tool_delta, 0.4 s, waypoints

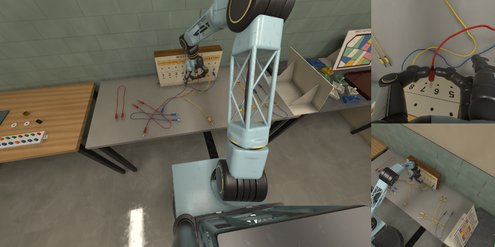R 91 643 787, 26 96 6, -96 26 -4, 7, tips 0 -18 157, 30 98 175, 0 12 161, -30 103 173. Base. Camera 782, 0 85 53, 100 0 0

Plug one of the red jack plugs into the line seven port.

R474467567503492476493t500512494i500500500m500478486r500506496
